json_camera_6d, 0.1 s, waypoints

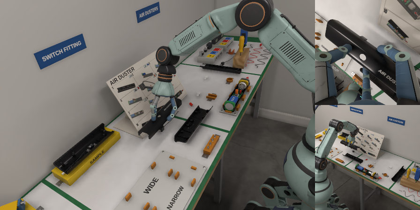R 11 46 977, -12 97 22, 53 -12 84, 65, tips 0 -48 146, 33 15 148, -34 15 148. Base. Camera 1498, -12 -83 -55
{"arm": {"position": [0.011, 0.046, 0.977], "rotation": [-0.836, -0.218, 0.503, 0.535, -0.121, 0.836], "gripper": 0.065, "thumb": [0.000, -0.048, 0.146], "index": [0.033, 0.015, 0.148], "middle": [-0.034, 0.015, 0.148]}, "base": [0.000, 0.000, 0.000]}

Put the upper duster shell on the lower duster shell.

{"arm": {"position": [0.035, 0.029, 0.996], "rotation": [-0.838, -0.211, 0.504, 0.534, -0.122, 0.837], "gripper": 0.051, "thumb": [0.000, -0.048, 0.147], "index": [0.018, 0.013, 0.145], "middle": [-0.018, 0.013, 0.145]}, "base": [0.000, 0.000, 0.000]}
